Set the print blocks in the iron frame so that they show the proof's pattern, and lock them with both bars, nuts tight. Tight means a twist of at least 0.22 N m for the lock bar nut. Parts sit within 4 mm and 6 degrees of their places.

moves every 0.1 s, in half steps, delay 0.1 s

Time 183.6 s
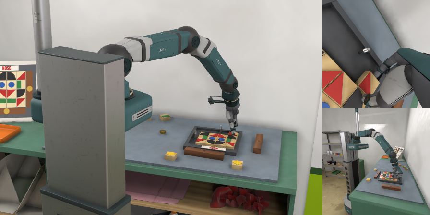C519 R582690722514593465525531592027t514518624i515575625m506545563e523578662

R430456550506482491500m500498507
R400478570510474489500i500506500m500498508
R388494581512472488500t501498500m500500506
R386500582512470488500m500500504
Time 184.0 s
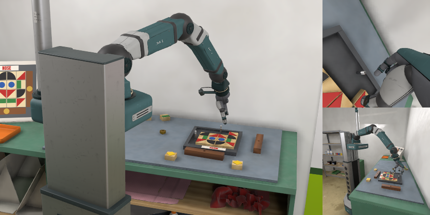C519 R570681732523593472515525596033t514514624i515580625m506543569e516567666

R385500580513470487500
R383500581514470489500t500499500m500500502
R383500581514472489500
R385502580514472489500
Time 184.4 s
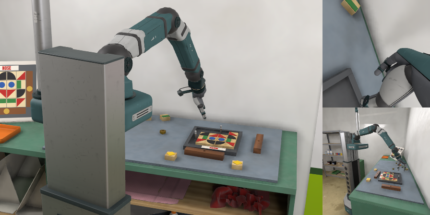C519 R548681749536592486496516599034t515513624i515581625m506543573e504564673

R385502580515472491500
R385502580515474491500
R386500579515474491500
R397500573514478492500
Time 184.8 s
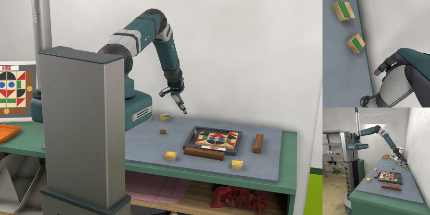C519 R525681766544590504477507597035t515512624i515581625m506543574e492567679

R413502560511482495500
R441500541510488496500
R469500519
R490500504502498499500
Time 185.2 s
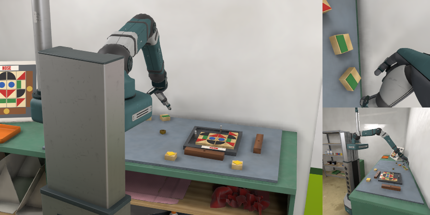C519 R508681779546587517465501594035t515512624i515581625m506543574e483572683

hold
R498500501
R498516501
R498544501
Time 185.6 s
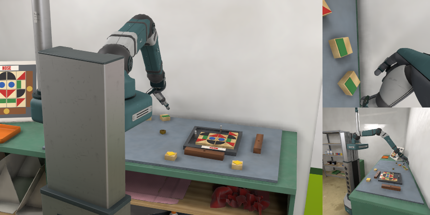C519 R506681780546587518464500593035t515512624i515581625m506543574e482572683

R500564500
R500568500
R499550498
R499524498
